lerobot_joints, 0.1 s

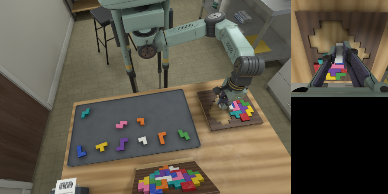R joints -88 103 78 99 75 99 78, 623 300 57, 0 0 -100, -100 2 0, 16. Torso joints 589. Base. Camera 942 -56 704, -56 0 -83, 14 98 -10
{"j1.pos": -88.3, "j2.pos": 102.9, "j3.pos": 78.1, "j4.pos": 98.9, "j5.pos": 75.0, "j6.pos": 99.5, "j7.pos": 77.8, "grip.pos": 14, "t1.pos": 588.7, "forward.pos": 0.0, "left.pos": 0.0, "turn_left.pos": 0.0}

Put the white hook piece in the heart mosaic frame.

{"j1.pos": -87.9, "j2.pos": 102.3, "j3.pos": 78.4, "j4.pos": 97.5, "j5.pos": 74.8, "j6.pos": 99.5, "j7.pos": 78.7, "grip.pos": 8, "t1.pos": 588.7, "forward.pos": -0.1, "left.pos": 0.0, "turn_left.pos": 0.0}
